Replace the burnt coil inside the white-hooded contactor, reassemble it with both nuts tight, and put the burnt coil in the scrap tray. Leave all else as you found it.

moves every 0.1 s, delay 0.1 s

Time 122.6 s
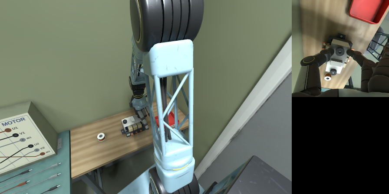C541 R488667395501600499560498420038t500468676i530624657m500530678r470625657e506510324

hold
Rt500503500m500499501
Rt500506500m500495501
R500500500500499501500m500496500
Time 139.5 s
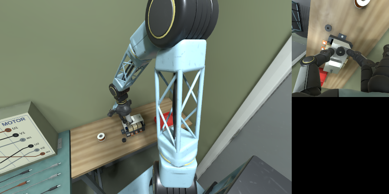C541 R464668385499600501432499573037t500469675i530624657m500530678r470625657e515511330

R500500500
Rt500505500m500494500
R500501500500499501500t500506500
R500501500500497501500t500505498i500500501m500493497r500499501
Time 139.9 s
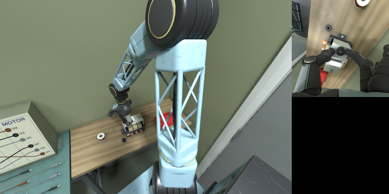C541 R464667385499600501432499573029t500472676i530624657m500524679r470625657e516511329

R500501500501490500500t500505498i500498502m500490496r500496504e505501504
R500501500501483500500t500507498i500495505m500487496r500493506
R500500500500478500500t500507498i500494505
R500500500500477500500t500508498i500498502m500487496r500497503
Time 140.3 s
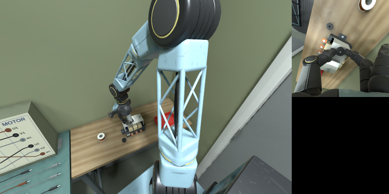C541 R464668385499600501421499561023t500476675i530620661m500522678r470620661e517511330

R501500500500477500500i500499501m500485495r500496503
R501500499500479500500t500509498i500497502m500485495
R501500500500487500500t500510497i500498501m500483494
R500500500500495500500i500498501m500482494r500497502
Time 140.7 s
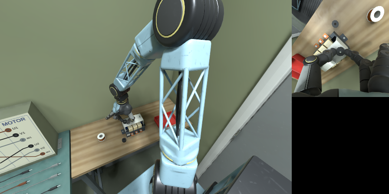C541 R464668384499600500406499535023t500476676i530617664m500522678r470615665e520512332

Rt500511496i500495503m500481493r500496503
Ri500492505m500480492r500495503
Rt500512496i500492505m500479492r500495503
R500500500500492500500t500513495i500493504m500478491r500495503
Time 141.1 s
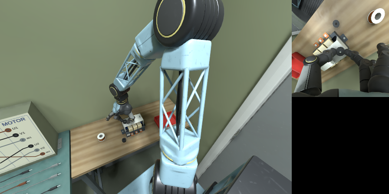C541 R464668385499600500406499533022t500476675i530611667m500521678r470611668e520512332

R500500500500479500500t500514495i500494504m500477491r500493504
R500500500500466500500i500494504m500476490r500492504
R500500500500456500500t500515494i500494504m500475489r500492504
R500500500500450500500i500493504m500474489r500493503e522508515
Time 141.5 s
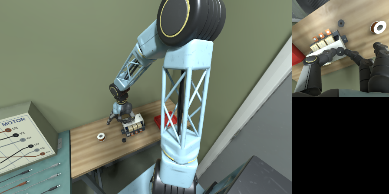C541 R464668385499600500400499501022t500476675i530603672m500521678r470602672e522512334

R500500500500447500500
R500500499500446500500t500516494i500495502r500496502
R500500499500445500500
R500500499500445500500t500517494i500497501m500473489r500498502
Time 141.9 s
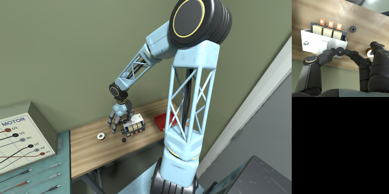C541 R464667385499600499426499433022t500476675i530597675m500521678r470597675e531516340

R500501499499446500500
R500501499499446500500e530520526
R500501499500446500500t500517494m500475490r500499500
R500501499500445501500t500516494m500476490
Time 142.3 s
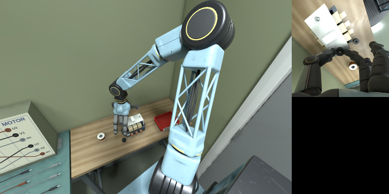C541 R464667385500600498492498400021t500476676i530595676m500520678r470595676e542522349

R499501499500445500500t500515495m500477491
R499501499499449500500m500478491
R499501498500458500500t500514495m500479492
R499501498500469500500
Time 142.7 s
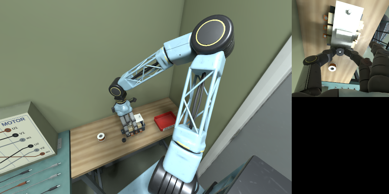C541 R464667385501600498561498421022t500476676i530595676m500520678r470595676e553531358

R500501498500480500500e510513512
R499501498499489500500m500480492
R500501498500495500500
R499501498500499500500
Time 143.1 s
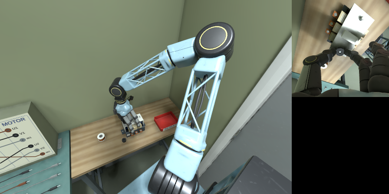C541 R464667385501600499579498439022t500475676i530595676m500520678r470595676e558537363

hold
hold
Rt500508497m500488496
Rt500501500m500499500
Rt500499500m500501500
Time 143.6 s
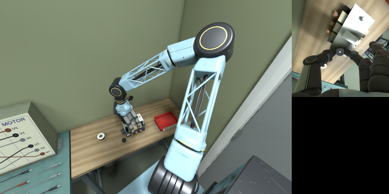C541 R464667385501600499580498440023t500475676i530595676m500521678r470595676e558537363

R499501498500502500500
R500500498500507500500t500499500
R500498499499513500500t500499500m500501500
R500498500499529500500t500496500m500504500
R500499501500544500500t500493500i500514493m500507500r500514493
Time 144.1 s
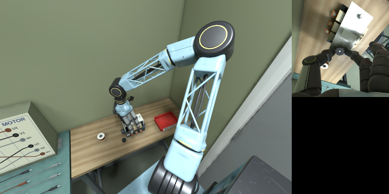C541 R464667384501600499574498433027t500473676i530595676m500522678r470595676e557536362

R500499500500553499500t500492500i500520489r500520489
R500499500500555499500t500497500i500520488r500520488
R500498501500555500500t500501500i500516489m500502500r500516489
R500497500500555500500i500511491r500511491
